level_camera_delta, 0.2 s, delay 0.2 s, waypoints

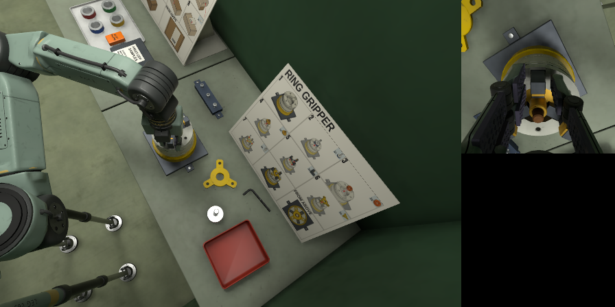R -97 630 267, 0 100 0, -100 0 -2, 29. Base. Camera 760, 10 93 35, 99 -11 0

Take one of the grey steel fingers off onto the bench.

R500500500500499499471 B500500499
